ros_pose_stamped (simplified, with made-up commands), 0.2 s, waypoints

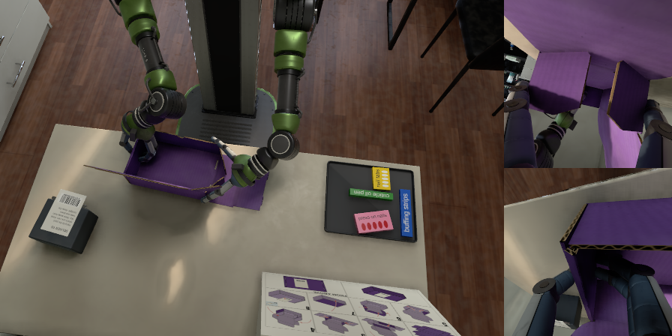R 456 -176 34, 33 -20 -92, 10 98 -17, 6, tips 0 -7 145, 12 17 144, -12 15 143. L 483 46 49, -11 -87 -48, 99 -5 -15, 126, tips 0 89 138, 12 -87 141, -12 -89 139. Base. Camera 879 194 1034, -39 -3 -92, -12 99 2
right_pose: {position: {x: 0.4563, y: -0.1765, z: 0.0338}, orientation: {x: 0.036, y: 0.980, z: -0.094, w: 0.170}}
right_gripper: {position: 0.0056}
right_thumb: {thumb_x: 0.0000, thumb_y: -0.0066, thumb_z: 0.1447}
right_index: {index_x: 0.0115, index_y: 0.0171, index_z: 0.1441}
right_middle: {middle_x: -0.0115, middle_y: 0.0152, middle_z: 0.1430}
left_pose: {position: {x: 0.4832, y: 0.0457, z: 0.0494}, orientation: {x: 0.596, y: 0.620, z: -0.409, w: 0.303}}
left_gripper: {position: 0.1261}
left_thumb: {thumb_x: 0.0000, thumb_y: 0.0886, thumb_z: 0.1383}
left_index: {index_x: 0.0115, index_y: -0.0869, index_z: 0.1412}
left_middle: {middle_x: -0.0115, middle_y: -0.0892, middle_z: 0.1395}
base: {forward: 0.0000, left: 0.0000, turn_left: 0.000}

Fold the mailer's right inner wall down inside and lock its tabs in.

right_pose: {position: {x: 0.4568, y: -0.1753, z: 0.0287}, orientation: {x: 0.031, y: 0.980, z: -0.101, w: 0.168}}
right_gripper: {position: 0.0000}
right_thumb: {thumb_x: 0.0000, thumb_y: 0.0048, thumb_z: 0.1397}
right_index: {index_x: 0.0115, index_y: 0.0129, index_z: 0.1431}
right_middle: {middle_x: -0.0115, middle_y: 0.0102, middle_z: 0.1417}
left_pose: {position: {x: 0.4820, y: 0.0430, z: 0.0456}, orientation: {x: 0.598, y: 0.619, z: -0.405, w: 0.308}}
left_thumb: {thumb_x: -0.0010, thumb_y: 0.0754, thumb_z: 0.1453}
left_index: {index_x: 0.0115, index_y: -0.0734, index_z: 0.1483}
left_middle: {middle_x: -0.0115, middle_y: -0.0740, middle_z: 0.1477}
